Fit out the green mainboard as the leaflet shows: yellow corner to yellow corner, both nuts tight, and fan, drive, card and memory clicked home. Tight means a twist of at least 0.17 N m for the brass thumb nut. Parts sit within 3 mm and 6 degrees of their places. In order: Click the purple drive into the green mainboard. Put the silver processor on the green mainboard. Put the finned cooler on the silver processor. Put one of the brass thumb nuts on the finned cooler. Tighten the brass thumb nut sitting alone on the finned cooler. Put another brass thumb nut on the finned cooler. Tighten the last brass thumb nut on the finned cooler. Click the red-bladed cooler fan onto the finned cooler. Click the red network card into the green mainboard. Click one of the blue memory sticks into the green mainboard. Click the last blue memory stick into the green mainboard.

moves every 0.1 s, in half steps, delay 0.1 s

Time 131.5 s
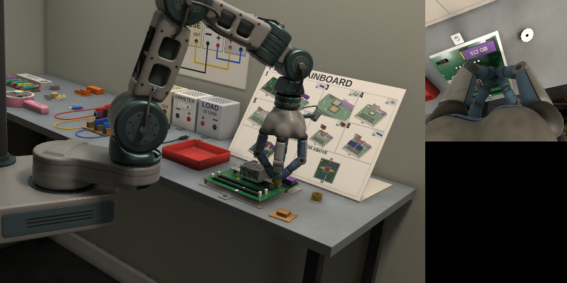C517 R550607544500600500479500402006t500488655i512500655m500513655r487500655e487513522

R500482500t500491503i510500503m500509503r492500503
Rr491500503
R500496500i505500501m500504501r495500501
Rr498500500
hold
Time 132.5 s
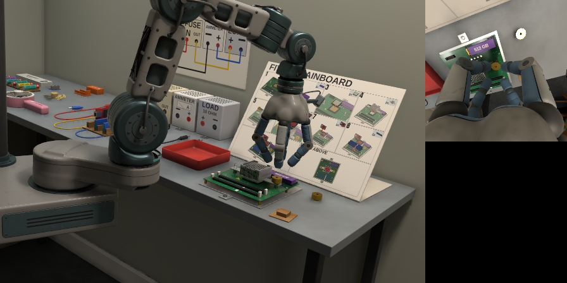C517 R551593544501600500478500402037t500472658i528500657m500528657r472500657e484512521

R569436485498494501500
R591474481498494501500
R589516482498494501500
R569542485500494500500
R537552492
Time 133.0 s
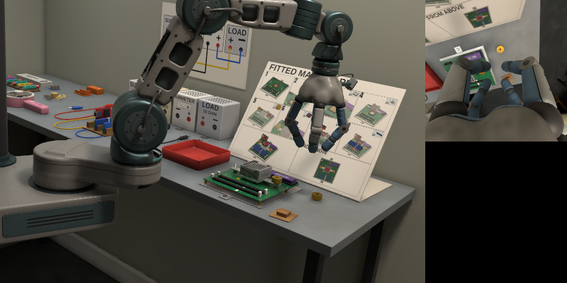C517 R570588540499600500483499401038t500472658i528500657m500529657r472500657e500518525

R513550497
R502532499
R500512500
hold
hold
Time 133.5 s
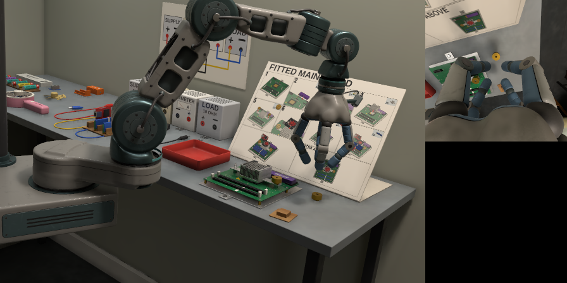C517 R572595539500600500483500401038t500472658i528500657m500529657r472500657e502519525

R510528507
R519554511
R514568509
R505564504e518516497
R500554500
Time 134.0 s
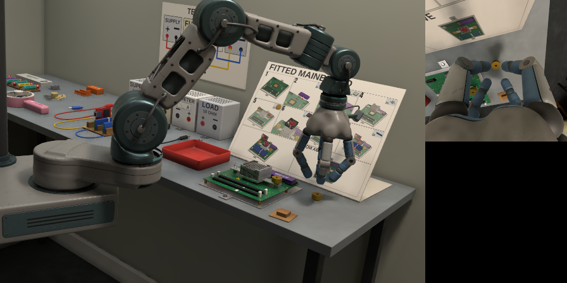C517 R574609541500600499483499401038t500472658i528500657m500529657r472500657e507523526

R500544500
R498536501
R498528501
R500516500
R500504500
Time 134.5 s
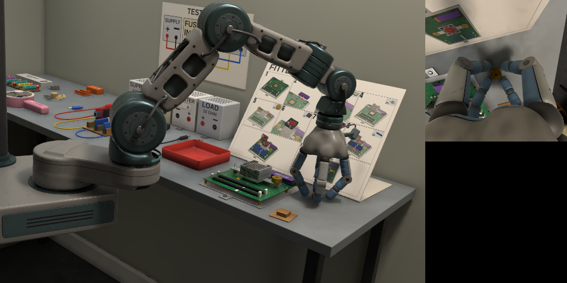C517 R574616541500600500483500401038t500472658i528500657m500529657r472500657e509525526

hold
hold
Rt500505500i496500500m500496500r504500500
R499500498
Rt500505500i496500500
Rt500505500i496500500m500496500r504500500
